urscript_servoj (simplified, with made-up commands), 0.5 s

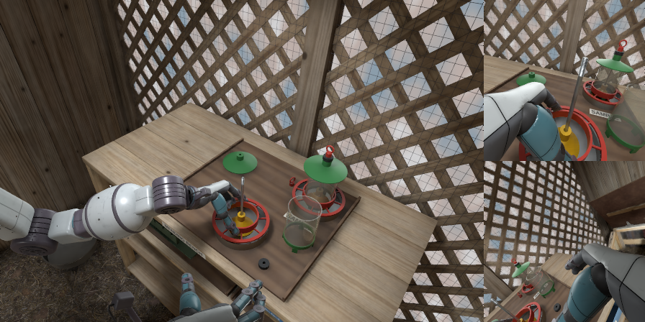R joints 61 58 -74 131 3 -47 141, 604 -46 225, 33 82 -47, 93 -38 0, 119, tips 21 -14 152, 30 130 154, 6 130 155. L joints 20 15 -10 112 -13 -76 90, 712 252 75, 57 -29 -77, -45 -89 1, 72, tips 22 4 154, 21 -122 155, 9 -55 79. Torso joints 554. Base. Camera 554 -372 823, 19 74 -64, 97 -24 2
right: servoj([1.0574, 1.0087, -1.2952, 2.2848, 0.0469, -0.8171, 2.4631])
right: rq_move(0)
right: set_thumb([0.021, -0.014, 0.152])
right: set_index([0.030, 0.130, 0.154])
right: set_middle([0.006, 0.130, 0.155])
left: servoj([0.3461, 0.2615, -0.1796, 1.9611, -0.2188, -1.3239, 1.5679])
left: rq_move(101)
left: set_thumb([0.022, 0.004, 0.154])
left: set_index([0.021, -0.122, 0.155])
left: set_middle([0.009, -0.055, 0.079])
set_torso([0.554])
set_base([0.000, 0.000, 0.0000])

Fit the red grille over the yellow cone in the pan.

left: servoj([0.3424, 0.2591, -0.1800, 1.9522, -0.2226, -1.3124, 1.5710])
left: rq_move(133)
left: set_thumb([0.022, -0.015, 0.156])
left: set_index([0.021, -0.106, 0.158])
left: set_middle([0.009, -0.055, 0.080])
set_base([0.000, 0.000, 0.0004])
